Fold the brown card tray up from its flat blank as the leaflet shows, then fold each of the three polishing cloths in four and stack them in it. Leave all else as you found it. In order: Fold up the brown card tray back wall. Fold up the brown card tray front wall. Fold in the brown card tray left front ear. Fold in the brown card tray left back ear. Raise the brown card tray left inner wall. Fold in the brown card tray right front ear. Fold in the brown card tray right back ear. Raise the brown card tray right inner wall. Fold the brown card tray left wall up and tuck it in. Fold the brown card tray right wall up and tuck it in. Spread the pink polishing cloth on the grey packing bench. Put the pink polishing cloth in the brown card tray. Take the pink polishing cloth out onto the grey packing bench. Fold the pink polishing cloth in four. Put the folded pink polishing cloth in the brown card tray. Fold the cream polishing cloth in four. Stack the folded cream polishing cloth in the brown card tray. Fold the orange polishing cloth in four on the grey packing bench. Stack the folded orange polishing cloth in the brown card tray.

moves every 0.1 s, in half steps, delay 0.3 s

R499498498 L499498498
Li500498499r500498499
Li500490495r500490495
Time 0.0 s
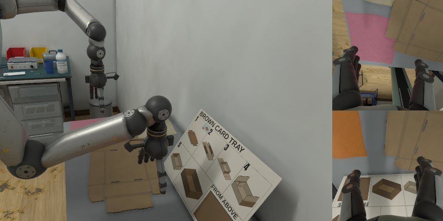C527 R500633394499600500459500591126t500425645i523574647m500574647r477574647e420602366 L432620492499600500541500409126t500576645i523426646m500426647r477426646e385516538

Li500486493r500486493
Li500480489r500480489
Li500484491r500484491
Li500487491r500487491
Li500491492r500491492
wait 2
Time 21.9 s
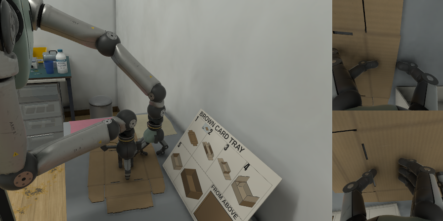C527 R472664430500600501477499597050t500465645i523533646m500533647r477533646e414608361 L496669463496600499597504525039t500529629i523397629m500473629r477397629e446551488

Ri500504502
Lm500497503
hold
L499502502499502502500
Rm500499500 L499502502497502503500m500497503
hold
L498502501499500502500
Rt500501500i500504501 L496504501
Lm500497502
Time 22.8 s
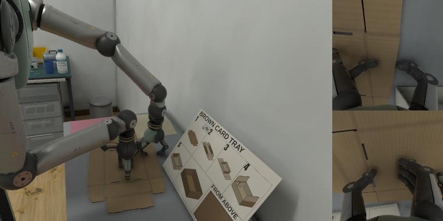C527 R472664430499600501477499597050t500466645i523533647m500533647r477533646e413608362 L497669463494600498597506524039t500529629i523397629m500472630r477397629e446551487

L494502500
L492502500
L492502498m500496502
Ri500505501m500499500 L494502498
L494502498m500495502
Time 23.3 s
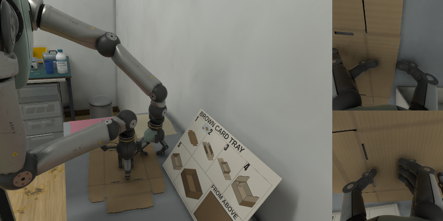C527 R472664430499600501477499597050t500465645i523533647m500533647r477533646e413608362 L496669463493600498597507524039t500530629i523397629m500473631r477397629e446551487

hold
L494502498
L492502498
L492504498
L492504498
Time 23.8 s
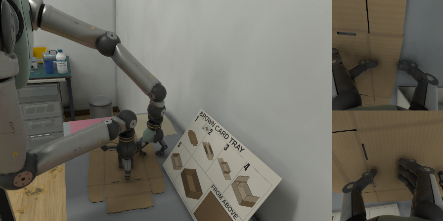C527 R472664430499600501477499597050t500465645i523533646m500533646r477533646e413608362 L495669463494600498597507524041t500530629i523397629m500472631r477397629e446551488

hold
L494502498t500497500
Lm500498501
Lt500496499m500498501
Rm500498500
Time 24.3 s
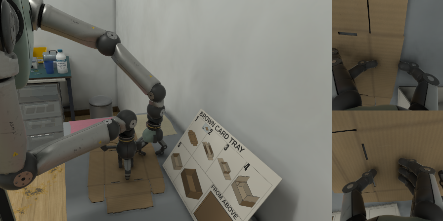C527 R472664430499600501477499597050t500465645i523533646m500533646r477533646e413608362 L495669463494600498597506524043t500532629i523397629m500470631r477397629e446551489

Rt500502501 Lm500499501
Lt500495499
L492504498
L490504497t500494498m500500501
hold
Lm500501500
Lt500493498
L492502498
hold
Lt500492497
L490500497
Rt500501500 L492500498t500492497m500501499
Lt500491497
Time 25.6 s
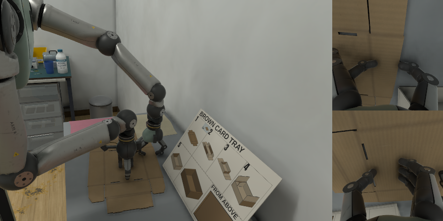C527 R472664430500600500477500597050t500465645i523533646m500533646r477533646e414608361 L495668463494600498597506524042t500531630i523397629m500471631r477397629e446551489

L493498496
Ri500505502
L493496496t500492496
Rm500498501
L493496496t500491496
